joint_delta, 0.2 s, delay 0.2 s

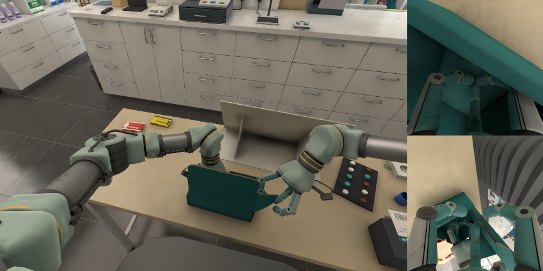R joints 88 37 -114 95 -73 71 67, 402 -109 118, -42 43 -80, -55 58 60, 33, tips 0 -24 133, 21 12 132, -21 12 133. L joints 60 21 -82 81 -132 98 84, 463 67 3, -20 -14 -97, 53 81 -23, 4, tips 0 9 131, 9 -6 132, -9 -6 132. Torso joints 481. Base. Camera 102 18 668, 68 16 -71, 23 -97 0

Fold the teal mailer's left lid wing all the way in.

R476434539383528564304501t500500500i500500501m500500500 L489496502480511490481506t500509507i500500500m500500500 B500500500
